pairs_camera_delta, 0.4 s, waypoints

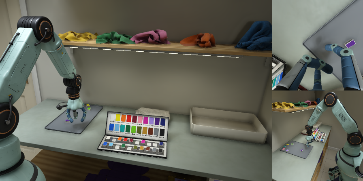R -350 181 1175, -2 94 34, -16 -34 93, 46, tips 0 28 102, 28 16 147, -28 16 147. Base. Camera 1476, 2 -93 -36

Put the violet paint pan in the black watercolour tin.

position x=-76 y=-18 z=+61 rotation rx=+0.3 ry=+15.0 rz=+5.9 grip=-1 thumb thumb_x=+0 thumb_y=+0 thumb_z=+0 index index_x=+0 index_y=+0 index_z=+0 middle middle_x=+0 middle_y=+0 middle_z=+0 | base forward=+0 left=+0 turn_left=+0.0
